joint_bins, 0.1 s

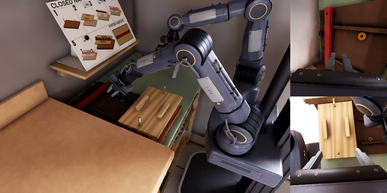R joints -68 37 -55 91 38 68 -84, 430 49 215, 1 43 -90, 100 -2 0, 95. L joints -11 40 -5 89 -55 22 -44, 659 167 99, 63 0 -77, -77 2 -63, 20. Torso joints 437. Base. Camera 161 797 680, 35 -71 -61, -89 -45 1

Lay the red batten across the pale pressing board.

128 128 128 128 128 128 128 220 125 130 124 127 125 126 132 46 128 128 128 128
